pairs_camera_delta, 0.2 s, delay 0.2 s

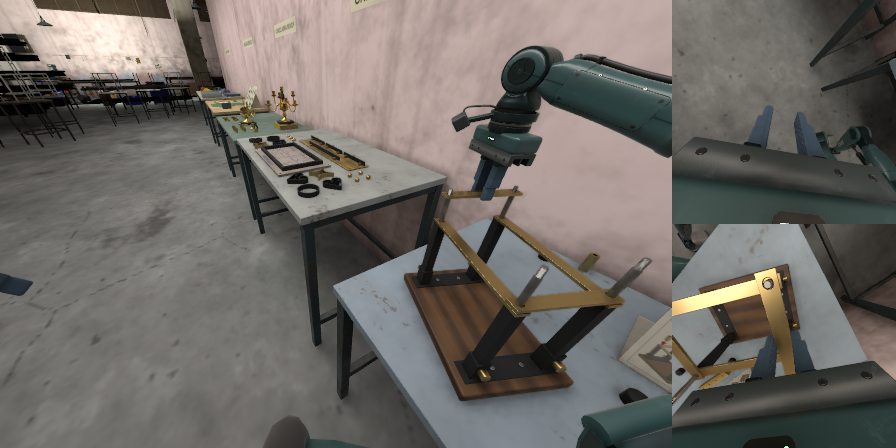R 306 -69 475, -1 83 56, -10 -56 82, 21. L -458 83 313, 7 51 85, 99 9 -14, 31. Base. Head -10 34. Camera 502, 0 -83 -56

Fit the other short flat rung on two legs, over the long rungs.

R: position x=+0 y=+37 z=+25 rotation rx=-0.1 ry=+0.0 rz=+0.0 grip=-21 | L: position x=+0 y=+0 z=+0 | base forward=+0 left=+0 turn_left=+0.0 | head pan=+0.1 tilt=+0.1
